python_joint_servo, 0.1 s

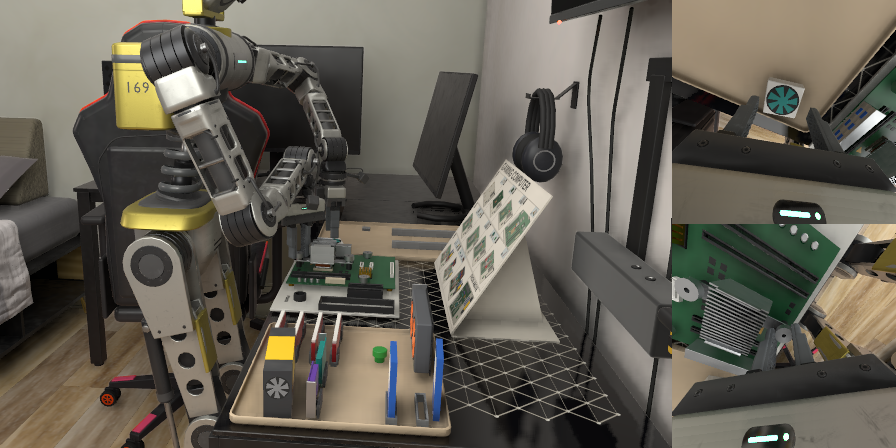R joints 22 0 -75 102 22 -107 130, 221 75 815, 0 0 -100, -76 -65 0, 21. L joints 79 69 -126 122 -123 55 -101, 280 291 814, 0 -1 -100, 24 -97 1, 67. Torso joints 477. Base. Camera 392 -1267 1228, -6 97 -25, 100 7 2
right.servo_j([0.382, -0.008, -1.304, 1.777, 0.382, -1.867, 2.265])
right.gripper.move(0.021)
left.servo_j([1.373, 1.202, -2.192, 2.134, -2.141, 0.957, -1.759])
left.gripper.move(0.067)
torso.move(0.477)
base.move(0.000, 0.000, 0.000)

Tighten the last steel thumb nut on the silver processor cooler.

right.servo_j([0.327, -0.026, -1.256, 1.777, 0.317, -1.888, 2.442])
right.gripper.move(0.036)
